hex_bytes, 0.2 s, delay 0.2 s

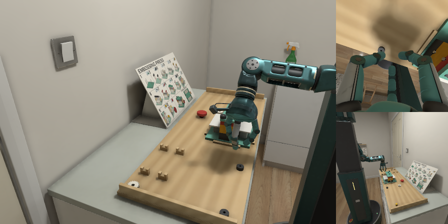R 231 428 688, 0 100 1, 51 -1 86, 35, tips 0 -26 152, 22 13 152, -22 13 152. Base. Camera 528, 0 42 91, 100 1 0

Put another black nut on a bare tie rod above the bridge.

7AC76F8827FF7FE6B6C2A800800800800800800800800800800800800
